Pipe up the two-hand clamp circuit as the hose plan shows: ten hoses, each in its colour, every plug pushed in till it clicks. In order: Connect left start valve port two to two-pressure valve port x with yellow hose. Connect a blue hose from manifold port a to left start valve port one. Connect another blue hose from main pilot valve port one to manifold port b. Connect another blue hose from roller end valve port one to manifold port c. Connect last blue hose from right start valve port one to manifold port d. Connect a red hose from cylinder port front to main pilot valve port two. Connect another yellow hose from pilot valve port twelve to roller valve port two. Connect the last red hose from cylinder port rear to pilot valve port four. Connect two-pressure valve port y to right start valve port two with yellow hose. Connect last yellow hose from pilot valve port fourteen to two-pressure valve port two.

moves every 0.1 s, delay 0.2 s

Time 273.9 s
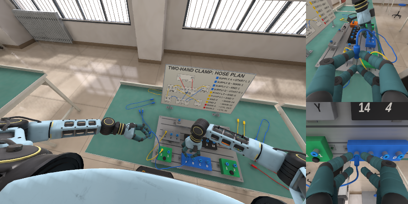C554 R556666282494593465599500484014t519485631i519515631m481516631r481484631e613588253 L493646300590544497497500400006t518510630i519489630m481496632r481506632e388577274

R498448517512477499500
R497449518515467500500e507479512 L505498501500500502500
R496454519516460502500 L512496503500500504500
R497460519516458504500 L525492506501501508500e513495527
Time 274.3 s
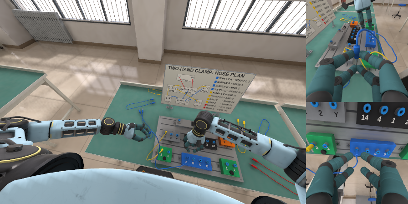C554 R556648288501597477600501508014t519485631i519515631m481515631r481485631e616581256 L493646300590544497497500400006t518510630i519489630m481496632r481506632e389577274

R497464519515458506500 L536489509501501512500e523487544
R499469517513461507500 L542485511501502515500e534477557
R500473515511466508500 L542484512501501516500e539477554
R501477513510471508500 L541485512501501516500
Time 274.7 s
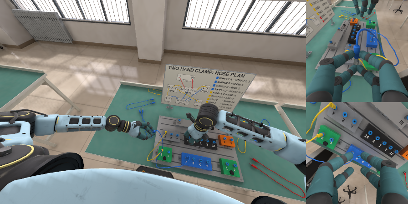C554 R555634296502600497583500556014t519485631i519515631m481515631r481485631e619574257 L505643303583555496495500400006t518510630i519489630m481496632r481506632e396573288

R501476513511471511500 L545485514502500517500
R502474515513468517500 L552483516502500519500
R504472518514467523500 L557481517502500520500
R507473521514468529500 L556482516502501519500
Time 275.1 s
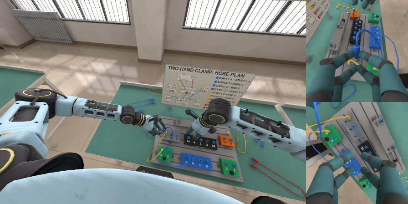C554 R555626301486599508555501583014t519485631i519515631m481515631r481485631e623569251 L521638308570572495493500400006t518510630i519489630m481496632r481506632e412570303

R510476522513472532500 L547485512502501516500e566485523
R510480522511477533500 L534488508502501512500e550486514
R508484519508483529500 L521491504501500508500
R504488515505488523500 L509495501501500504500
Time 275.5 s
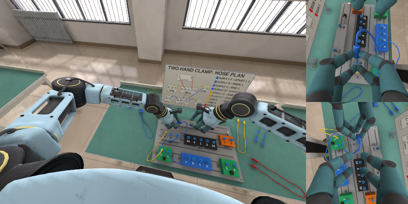C554 R556617309448585510521501598014t519485631i519515631m481515631r481485631e627564240 L537634314553585495492500400006t518510630i519489630m481496632r481506632e434566312

R501492509503492515500
R500496504
hold
R499499499500500501500
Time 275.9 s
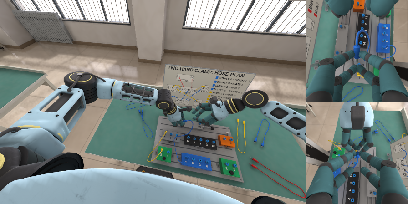C554 R557613313430572506509500600014t519485631i519515631m481515631r481485631e627565240 L540632315549587496492500400006t518510630i519489630m481496632r481506632e439565313

hold
hold
hold
hold
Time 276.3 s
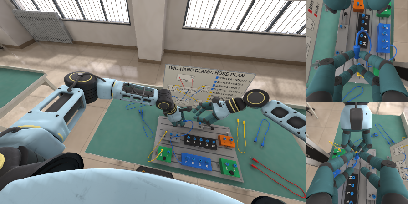C554 R557613313429570506508500600014t519485631i519515631m481515631r481485631e627565240 L540632314550587496492500400006t518510630i519489630m481496632r481506632e439565313

R497500499 L497500500
hold
hold
hold
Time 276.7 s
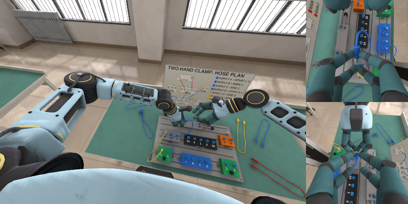C554 R557613313429570506508500600014t519485631i519515631m481515631r481485631e627565240 L540633315550587496492500400006t518510630i519489630m481496632r481506632e438565313

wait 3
R493504499500500496500
R487508500499499492500 Li499527485
R480513500499499488500 Li499527485
R477516501499499485500 Li499527485
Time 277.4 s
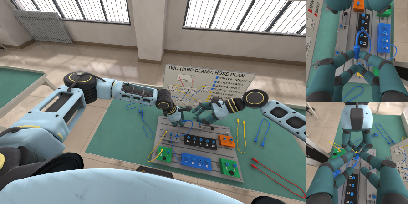C554 R555615313432573505508500600014t519485631i519515631m481515631r481485631e626566242 L540633315550587496492500400006t518510630i519489630m481496632r481506632e438565313

R478516501499500487500 Li499527485
R483515500499500490500 Li499527485
R489513500 Li499527485
R493511499 Li499527485
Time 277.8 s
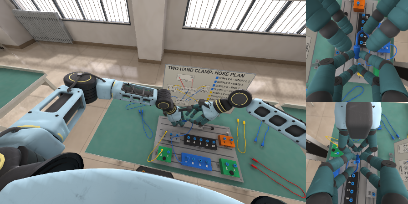C554 R549620314443582504507500600014t519485631i519515631m481515631r481485631e623569249 L540633315550587496492500400006t518510630i519489630m481496632r481506632e438565313

R495507499 Li499527485
Li499527485
Li499527485
R499500499t500505500i500495500m500496500r500504500 Li499527485
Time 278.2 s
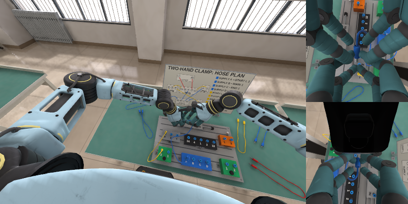C554 R547624314446584503507500600014t519485631i519515631m481515631r481485631e622571251 L540633315550587496492500400006t518510630i519489630m481496632r481506632e438565313

Li499527485
Rt500505500i500495500m500496500r500504500 Li499527485
Rt500505500i500495500m500496500r500504500 Li499527485
Rt500505500i500495500m500496500r500504500 Li499527485
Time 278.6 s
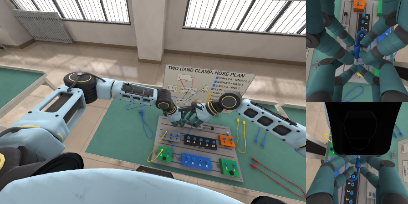C554 R547624314446584504507500600005t519489631i519511631m481512631r481488631e622571251 L540633315550587496492500400006t518510630i519489630m481496632r481506632e438565313

Rt500505500i500495500m500496500r500504500 Li499527485
Rt500505500i500495500m500495500r500504500 Li499527485
Rt500505500i500494500m500495500r500505500 Li499527485
Rt500506500i500493499m500494500r500505500 Li499527485
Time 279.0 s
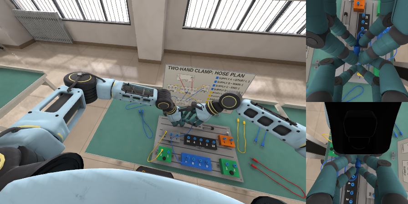C554 R547624314446584504507500600000t519494632i519507632m481509631r481491631e622571251 L540633315550587496492500400006t518510630i519489630m481496632r481506632e438565313

Rm500493499r500506499 Li499526485
Rm500497499r500508499 Li499526485
Rt500509496i500487494m500489495r500511495 Li499526485
Rt500519489i500471483m500473485r500527485 Li499527485
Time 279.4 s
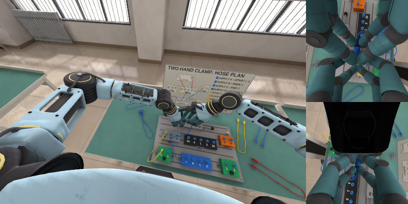C554 R547624314446584504507500600000t519496633i519508634m481509633r481492633e622571251 L540633315550587496492500400006t518510630i519489630m481496632r481506632e438565313

Rt500530478i500457465m500458467r500541467 Li498527485
Rt500535471i500451451m500452454r500547454 Li498527485
Rr500547454 Li498526485
Rt500533473 Li498526485
Li498526485
Li498527485
Li498527485
Li498526485
Li498526485
Li498526485
Li498526485
Li498526485
Li498526485
Li498526485
Li498526485
Li498526485
Li498526485
Li498526485
Li498526485
Li498526485
Li498526485
Li498526485
Li498526485
Li498526485
Li498526485
Li498526485
Li498526485
Li498526485
Li498526485
Li498526485
Li498526485
Li498526485
Li498526485
Li498526485
Li498526485
Li498526485
Li498526485
Li498526485
Li498526485
Li498526485
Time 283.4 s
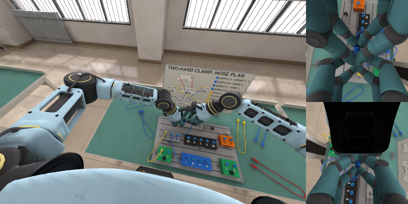C554 R547624314446584504507500600000t519499631i519507633m481507632r481493632e622571251 L540633315550587496491500400006t518511630i519489630m481496632r481506632e438565313

Rt500531475i500452454m500456459r500543459 Li497526485
Rt500528479i500454460m500459465r500540465 Li497526485
Rt500525483i500458467m500463472r500536471 Li497526485
Rt500522486i500462473m500467477r500532477 Li497526485
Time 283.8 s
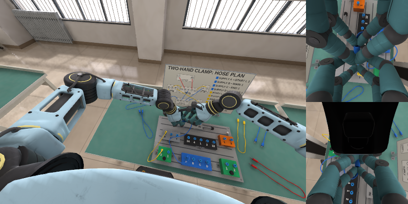C554 R547624314446584504507500600000t519499631i519507633m481506631r481495632e622571251 L540633315550587496492500400006t518511630i519489630m481496632r481506632e438565313

Rt500519489i500467479m500472483r500527482 Li497526485
Rt500515492i500472484m500478487r500522487 Li497526485
Rt500511495i500478489m500483492r500516492 Li497526485
Rt500508497i500485493m500490496r500510495 Li497526485
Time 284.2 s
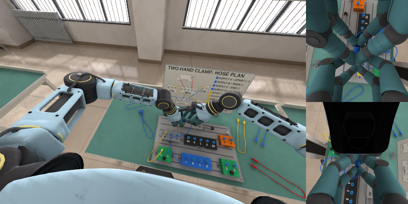C554 R547624314446584504507500600000t519498631i519507633m481506631r481494632e622571251 L540633315550587496492500400006t518511630i519489630m481496632r481506632e438565313

Li497526485
Li497526485
Li497526485
Li497526485
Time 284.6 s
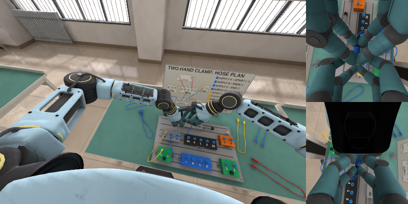C554 R547624314446584504507500600000t519497632i519508634m481506632r481492632e622571251 L540633315550587496492500400006t518511630i519489630m481496632r481506632e438565313

Li497526485
Li497526485
Li497526485
Li497526485
Li497526485
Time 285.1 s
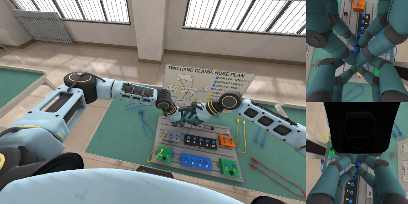C554 R547624314446584504507500600000t519497632i519508634m481506632r481492632e622571251 L540633315550587496492500400006t518511630i519489630m481496632r481506632e438565313

Li497526485
Li497526485
Li497526485
Li497526485
Li497526485
Li497526485
Li497526485
Li497526485
Li497526485
Li497526485
Li497526485
Li497526485
Li497526485
Lt501483492i497526485
Li497526485
Li497526485
Li497526485
Li497526485
Li497526485
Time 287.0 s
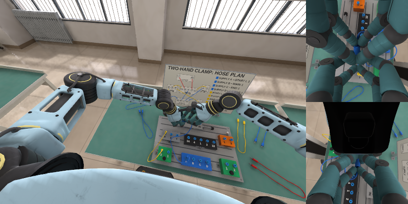C554 R547624314446584504507500600000t519497632i519508634m481506632r481492632e622571251 L540633315550587496491500400006t519511630i519489630m481496632r481506632e438565313

Li497526485
Lt500483491i497526485
Li497526485
Li497526485
Li497526485
Li497526485
Li497526485
Li497526485
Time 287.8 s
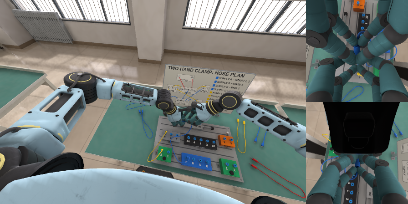C554 R547624314446584504507500600000t519497632i519508634m481507632r481492632e622571251 L540633315550587496491500400006t519510630i519489630m481496632r481506632e438565313

Li497526485
Li497526485
Li497526485
Li497526485
Li497526485
Li497526485
Li497526485
Li497526485
Li497526485
Li497526485
Li497526485
Li497526485
Li497526485
Li497526485
Li497526485
Li497526485
Li497526485
Li497526485
Li497526485
Li497526485
Li497526485
Li497526485
Li497526485
Li497526485
Li497526485
Li497526485
Li497526485
Li497526485
Li497526485
Li497526485
Li498526485
Li498526485
Li498526485
Li498526485
Li498526485
Li498526485
Li498526485
Li498526485
Li498526485
Li498526485
Li498526485
Li498526485
Li498526485
Li498526485
Li498526485
Li498526485
Li498526485
Li498526485
Li498526485
Li498526485
Li498526485
Li498526485
Li498526485
Li498526485
Li498526485
Li498526485
Li498526485
Li498526485
Li498526485
Li498526485
Li498526485
Li498526485
Li498526485
Li498526485
Li498526485
Li498526485
Li498526485
Li498526485
Li498526485
Li498526485
Li498526485
Li498527485
Li498527485
Li498526485
Li498526485
Li498526485
Li498527485
Li498527485
Li498526485
Li498526485
Li498526485
Li498527485
Li498527485
Li498527485
Li498526485
Rm500489495 Li498526485
Li498526485
Lt500483492i498527485
Li498527485
Li498527485
Li498526485
